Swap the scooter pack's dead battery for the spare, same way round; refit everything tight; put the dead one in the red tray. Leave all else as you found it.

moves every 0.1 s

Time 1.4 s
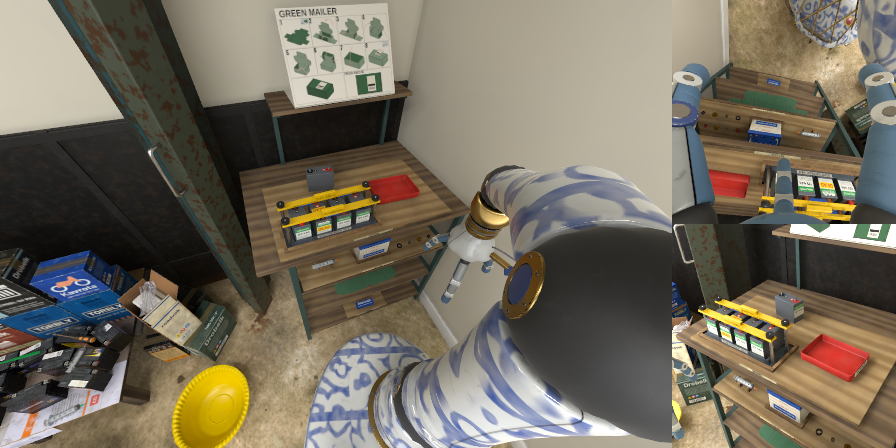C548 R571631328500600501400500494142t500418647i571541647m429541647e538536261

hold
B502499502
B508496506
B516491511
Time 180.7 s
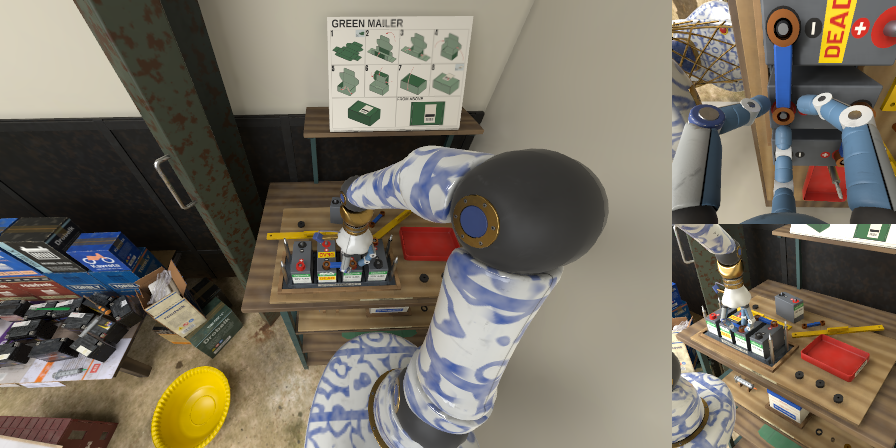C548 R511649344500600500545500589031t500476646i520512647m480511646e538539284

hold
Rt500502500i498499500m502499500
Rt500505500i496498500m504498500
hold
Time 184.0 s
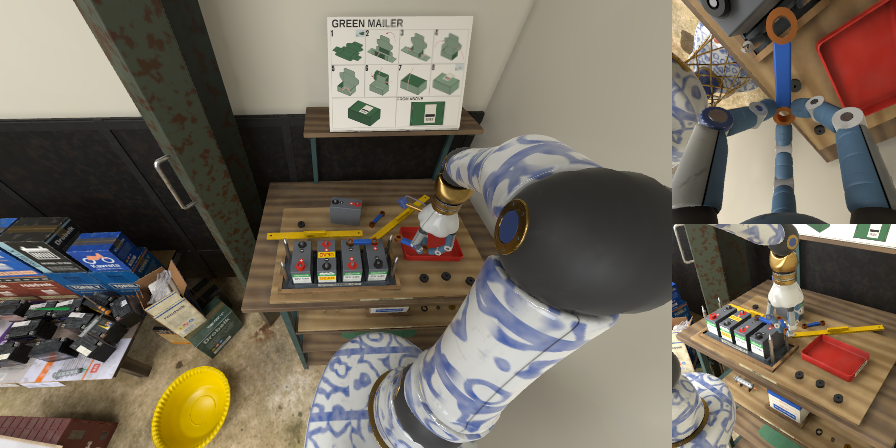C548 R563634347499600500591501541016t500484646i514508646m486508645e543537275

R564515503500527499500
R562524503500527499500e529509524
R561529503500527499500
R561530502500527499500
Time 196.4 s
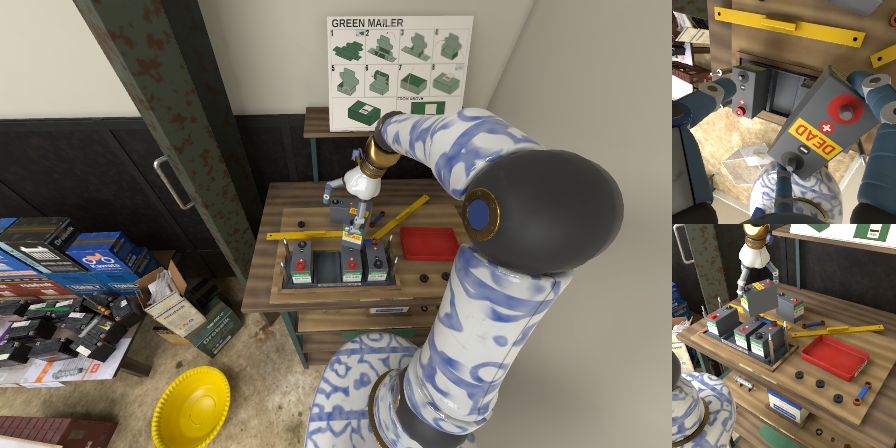C548 R509619369466593511588536470115t500442646i561535645m440534646e540539283

R548490528500515498500m555491491
R548492528500515498500
R548494528500515498500
R547495528500515498500
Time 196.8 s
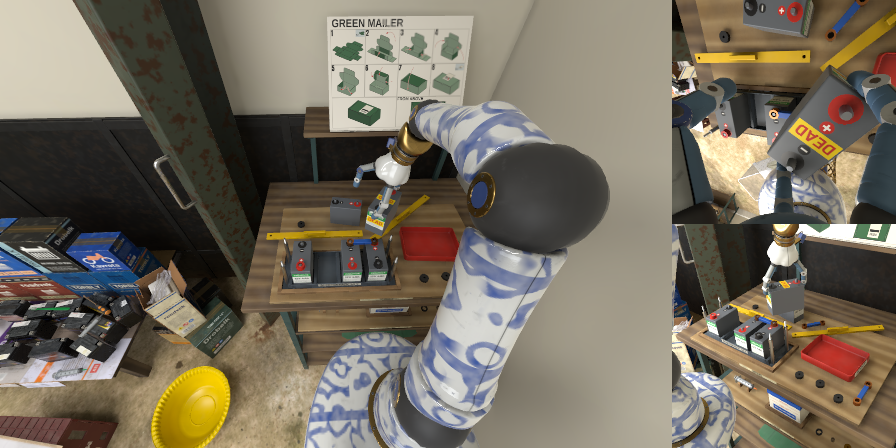C548 R529618382469594518580535452115t500442646i561535645m440534646e544541290

R547496528500515498500
R546502527499515498500
R545510526499515498500e516513522
R544516526500515498500
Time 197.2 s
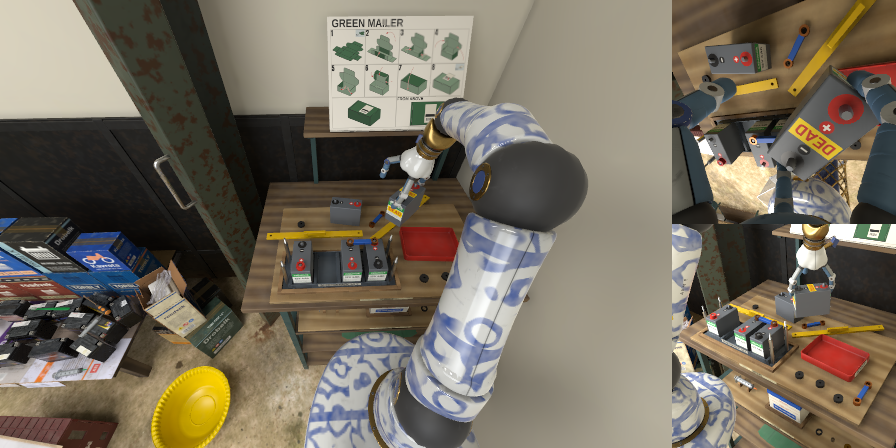C548 R545620393474594522570535437115t500442646i561535645m440534646e550546299

R543519526500515499500m555491491
R542519525500515499500
R543520525499516498500
R542519525499515498500
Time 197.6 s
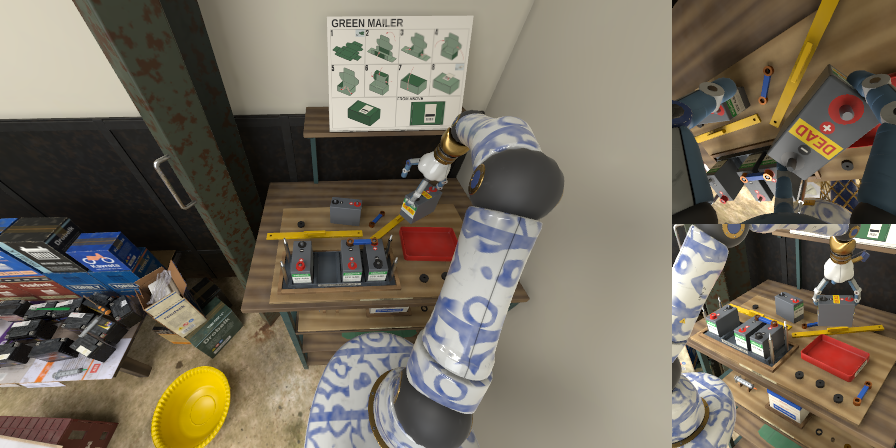C548 R566631406480594528552534422115t500442646i561535645m441534646e557554310

R542520526499515498500i443490492
R542519526500515498500
R542519525500514498500
R537521522500511498500
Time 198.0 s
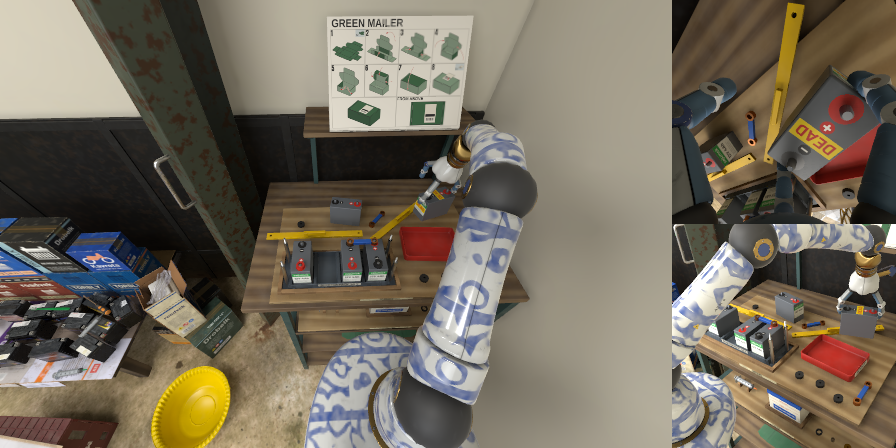C548 R584642417486594531535534413115t500442646i561536645m441534646e563566321

R528525517499508499500
R516523510
R508517504
R502509500
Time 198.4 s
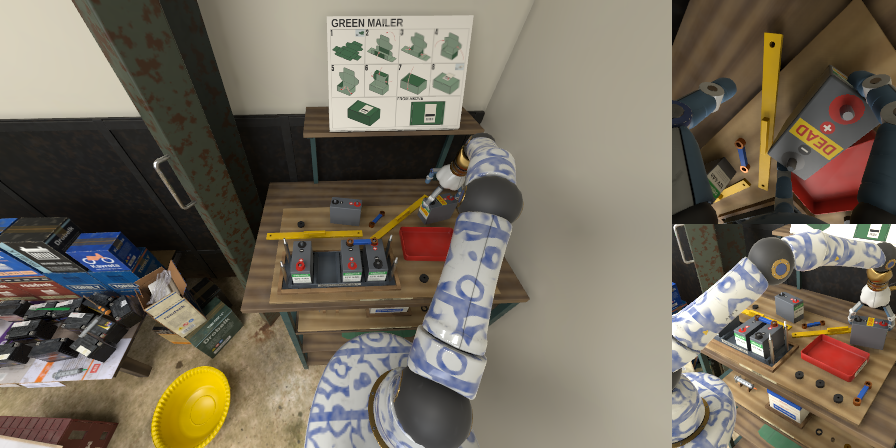C548 R590652422488594532531534411115t500442646i561536645m441534646e567577327

R499504498
R498501498
R499500498
R500500498
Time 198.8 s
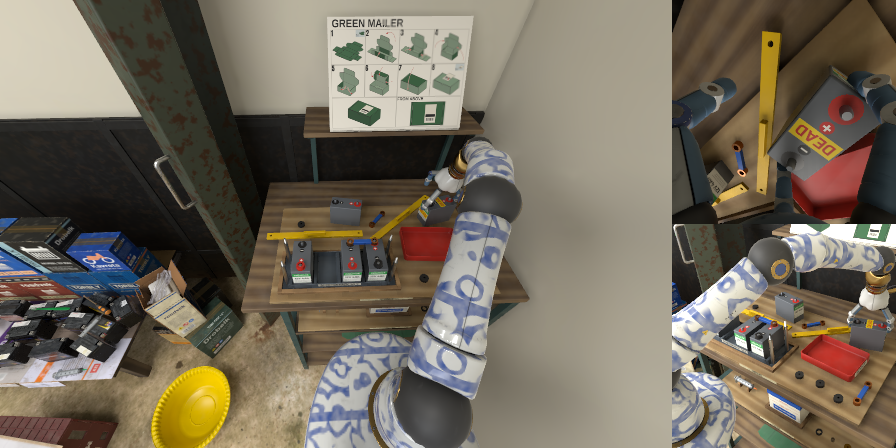C548 R590654422488594532531534411115t500442646i561535645m440534646e567578328

R501500498
hold
hold
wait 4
R501500499500500500500i444489492
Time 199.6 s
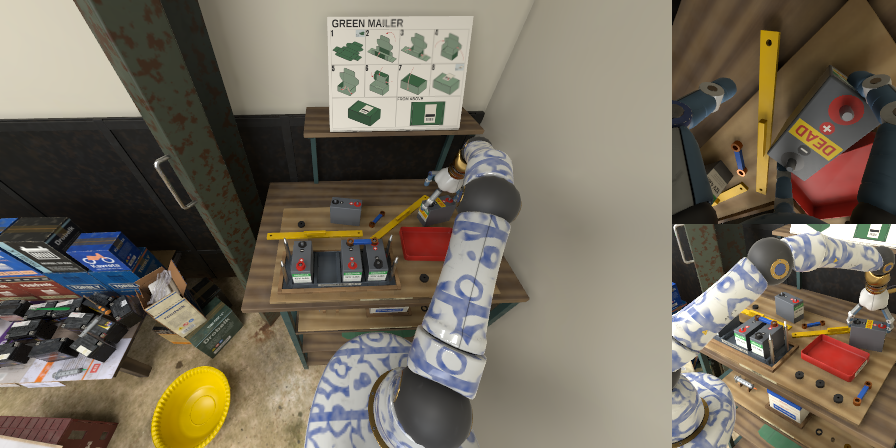C548 R590654422489594532531534411115t500442646i561536645m440534646e567578328

hold
hold
hold
Rt500491502i498501503m501502503
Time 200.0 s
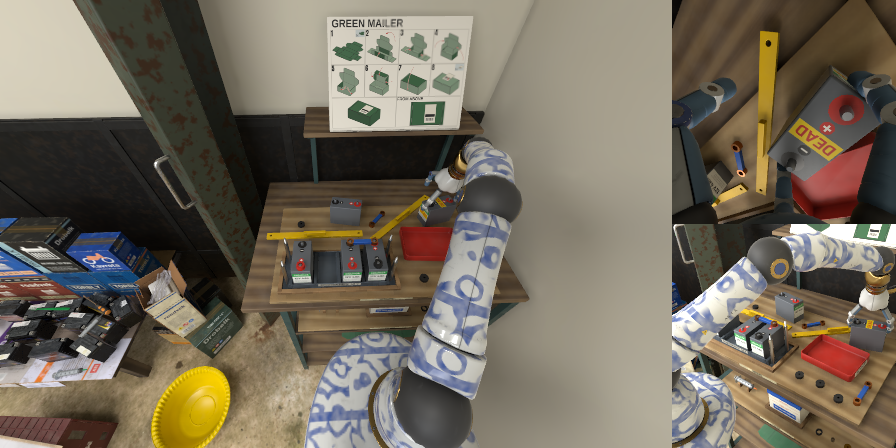C548 R590654422489594532530534411116t500442647i561536645m440534646e567577328

R500500500t500493502i502501502m498501502
Rt500493502i501500503m499500503
Rt500492500i503502501m497501501
Rt500491500i505503500m495503500
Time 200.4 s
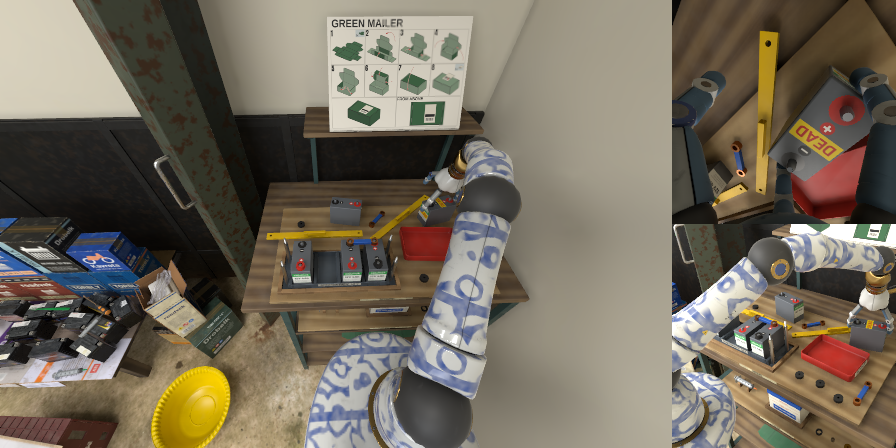C548 R590654422489594532531534411130t500430649i565538648m436536648e567578328

Rt500490499i509506498m491506498
Rt500490498i507504497m492505497
Ri504502498
hold
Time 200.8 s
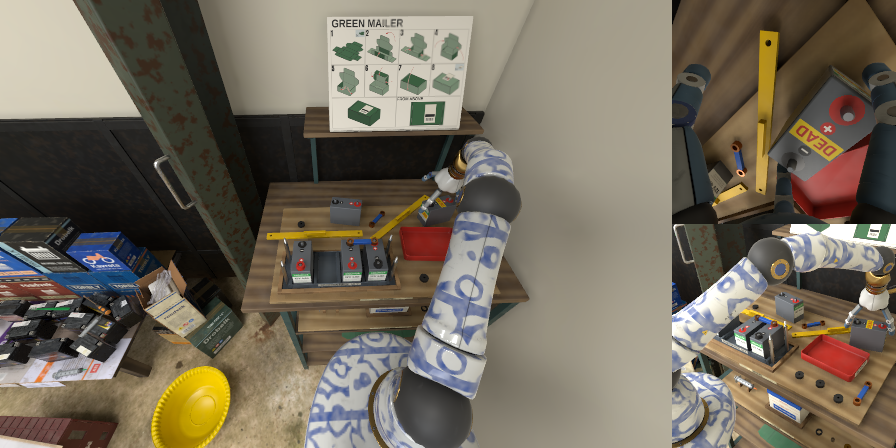C548 R590654422489594532531534411142t500419647i573542645m428541646e567578328

Rm499501500
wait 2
R500496500i498499501m503499501
R500491500
R500485500m502499501
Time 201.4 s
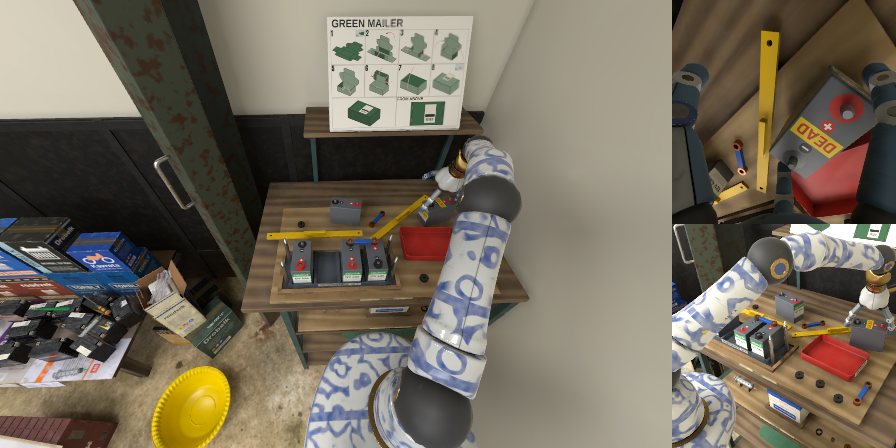C548 R590652422489594532531534411142t500418646i572542646m429542646e567577328

R500480500500496500500i499499501
R496473500500479500500
R493470501500463500500
R492479501500465501500
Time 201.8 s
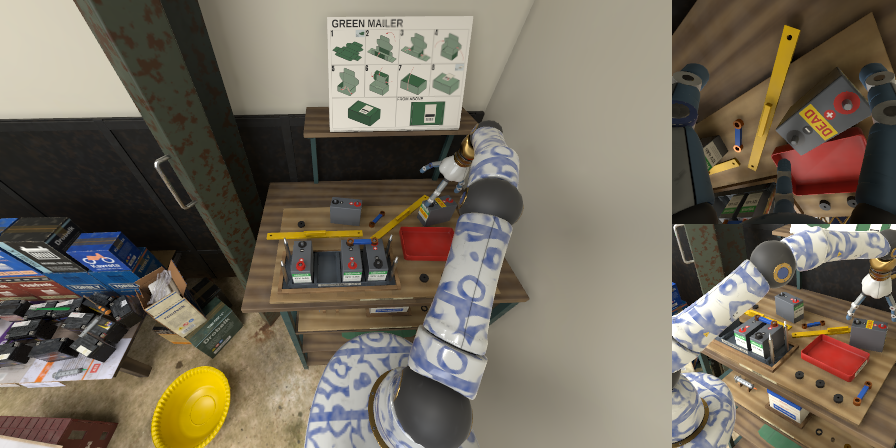C548 R589643422483594529547534419142t500418647i571541646m429541647e569581329

R493491500500475501500
R492497500500482501500
R492499500500484500500e501548519
R495500499499489500500e499541513
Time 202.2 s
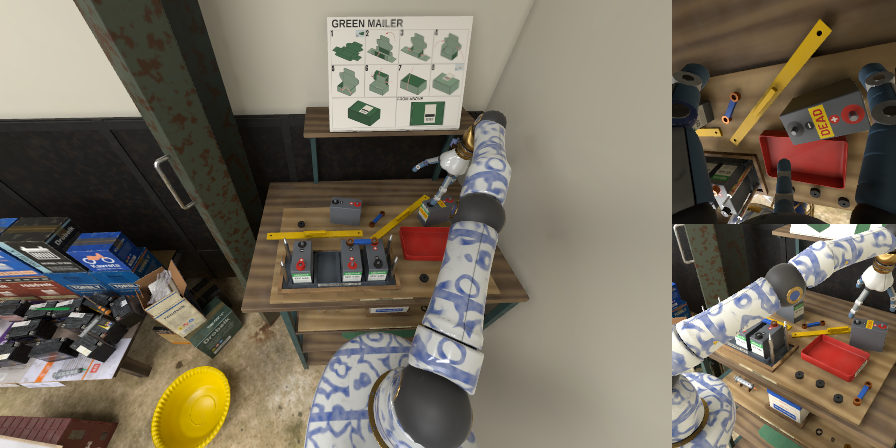C548 R585639422474594521575534443142t500418647i571541647m429541647e571596335

hold
hold
hold
hold
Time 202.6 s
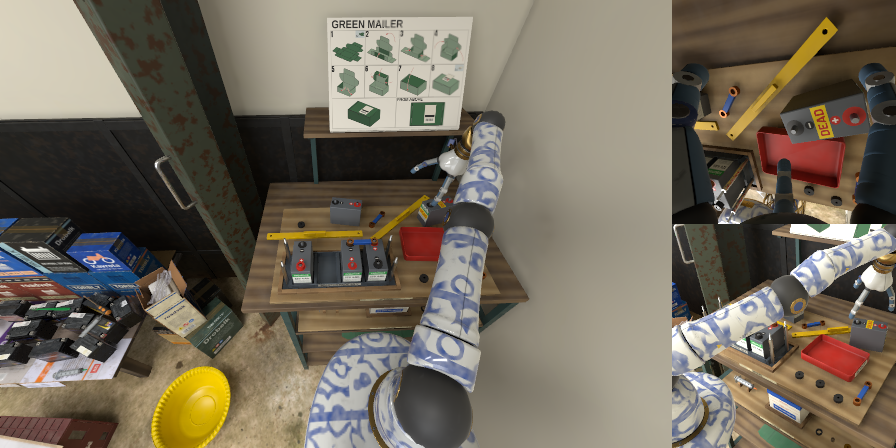C548 R584640421473594519577533445142t500418647i571541647m429541647e571601336

hold
R496499498500495500500
hold
hold
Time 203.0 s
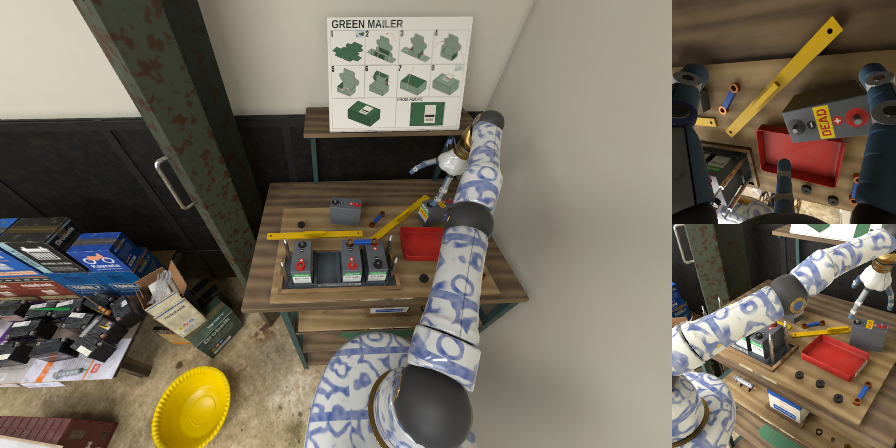C548 R583640420472594518579533449142t500418647i571541647m429541647e571600336

hold
R497499499500497500500e497510502
Re498510502
R498500499
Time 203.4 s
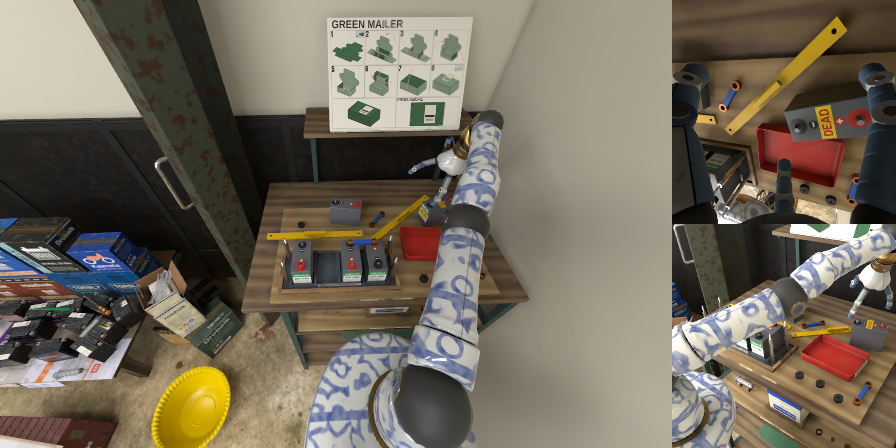C548 R583640420472594517581533451142t500418647i571541647m429541647e570603337

hold
hold
hold
R497499497500496500500e502466488
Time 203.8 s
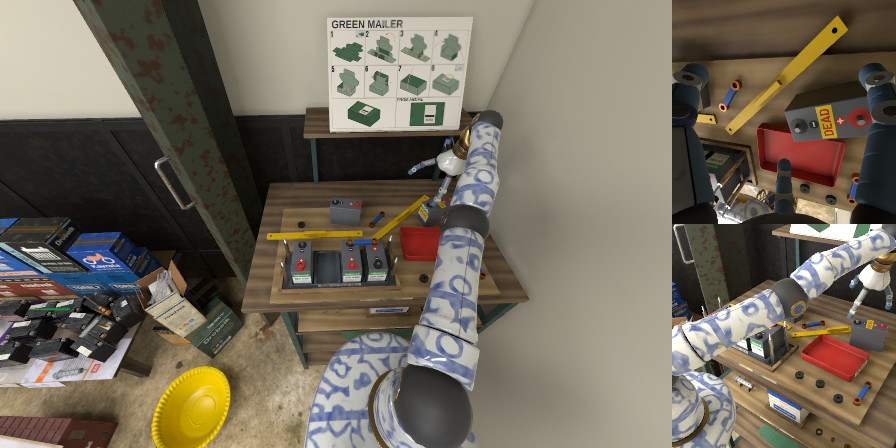C548 R582640420472594517581533451142t500418647i571541647m429541647e570603337

R493499490500493500500e501442479
R489498485501491500500
R491499486500492500500
R491500488500492500500
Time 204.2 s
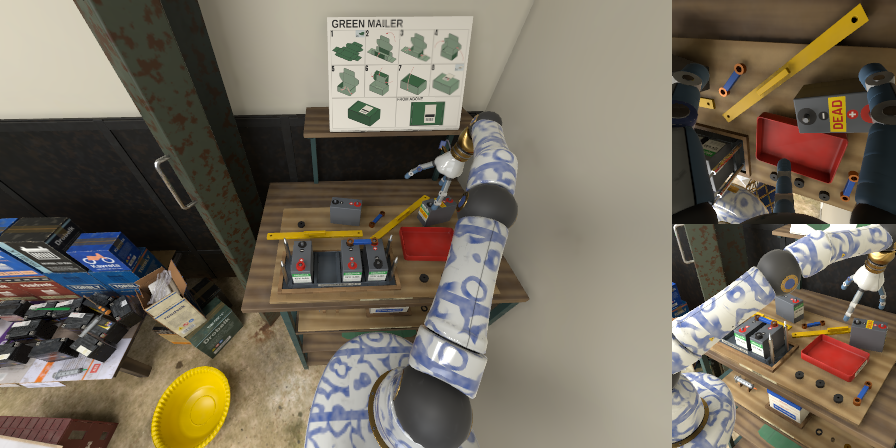C548 R579639415470594514586533461142t500418647i571541647m429541647e570584330

R490500487500490500500
R485499481500475501500
R478499475500457501500
R474499473500446501500
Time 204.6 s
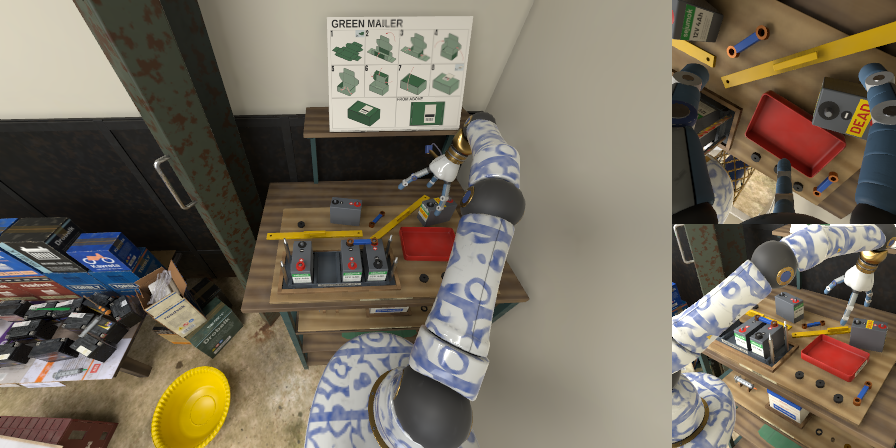C548 R571639406466594500594534502142t500418647i571541647m429541647e569579328

R473499473500443500500
R473499476499442500500
R473499480499442500500
R472500485498442501500
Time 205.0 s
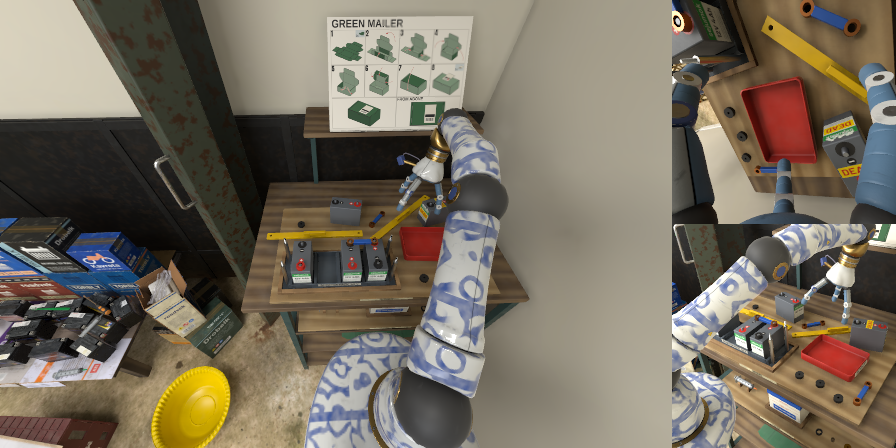C548 R561639396478594476561533572142t500418647i571541647m429541647e563578330

R472500489499442500500
R472500496499442500500
R472499501499443500500
R472499507499443500500
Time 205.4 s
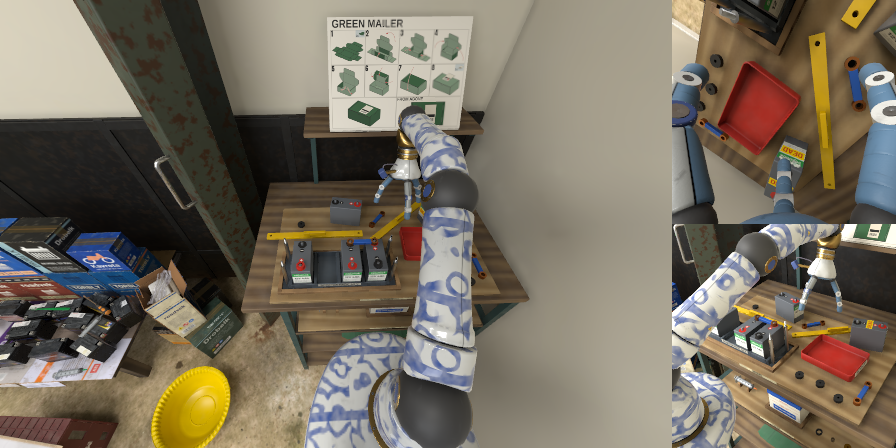C548 R550639394504594467488533593142t500418647i571541647m429541647e552578333

R472500511499443500500
R472500514500443500500
R473500515500443500500
R474499515500442500500e487488493
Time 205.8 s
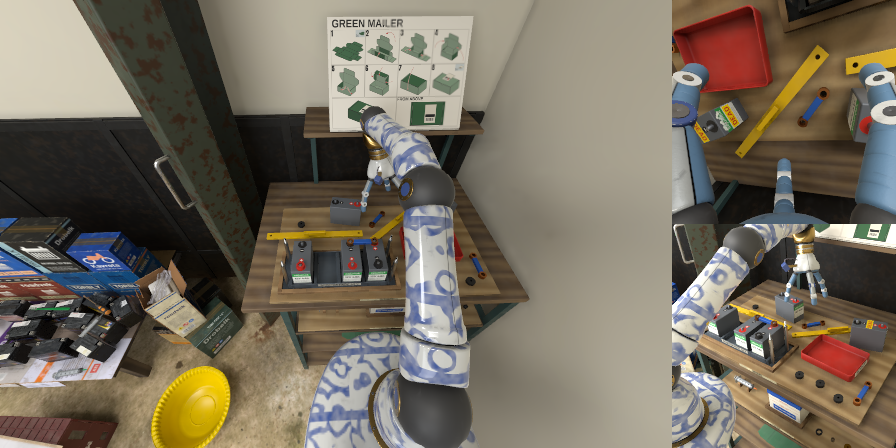C548 R539639400528594480423534554142t500418647i571541647m429541647e541577333

R474499515500442500500e493485490
R474499515500443500500e497482488
R474499514500444500500e501480486
R475500514501443500500e507481486
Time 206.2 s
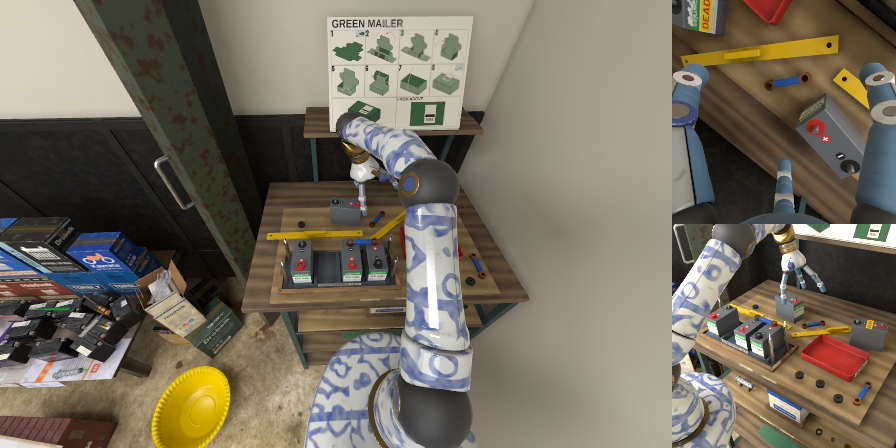C548 R528639407534594507409535479142t500418647i571541647m429541647e539570329

R476500514501443501500
R476499514500443501500
R476500515500443501500
R475503517500446501500
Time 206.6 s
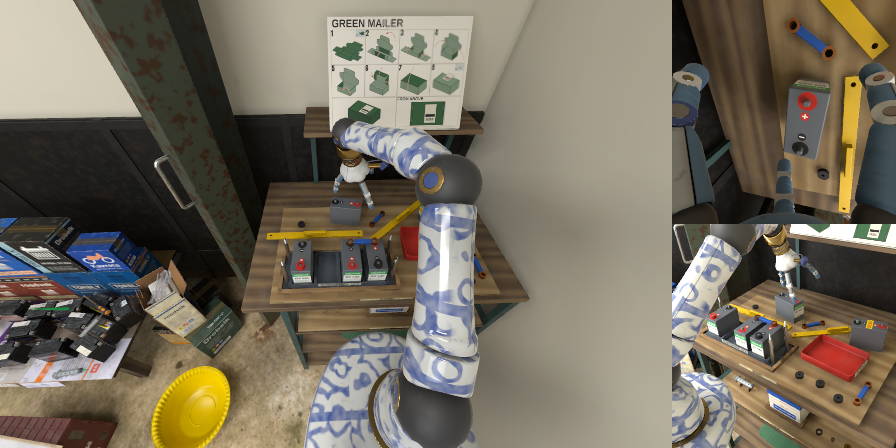C548 R517639413518594530454535418142t500418647i571541647m429541647e545565325

R473506518501452501500
R479509515501468501500
R489512508501486501500
R497509503
